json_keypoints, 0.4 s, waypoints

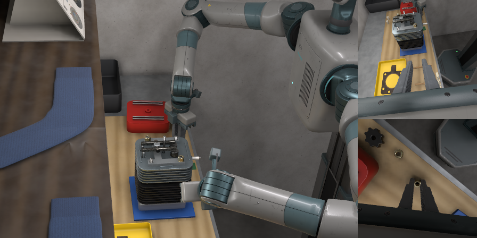R 446 -256 30, 0 0 -100, -48 88 0, 16. L 502 323 327, 0 -71 -71, -100 0 0, 24. Base. Camera 796 1455 1394, -16 -80 -58, -99 15 6
{"right": {"points": [446.3, -255.9, 149.8, 454.4, -271.7, 29.8, 437.2, -240.0, 29.8]}, "left": {"points": [501.7, 408.0, 411.5, 479.5, 323.3, 326.5, 523.8, 323.2, 326.6]}, "base": [0.0, 0.0, 0.000]}

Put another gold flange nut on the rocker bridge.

{"right": {"points": [448.8, -250.9, 181.1, 453.0, -259.8, 61.1, 443.4, -242.2, 61.2]}, "left": {"points": [502.0, 407.8, 411.4, 479.8, 323.2, 326.4, 524.1, 323.1, 326.4]}}
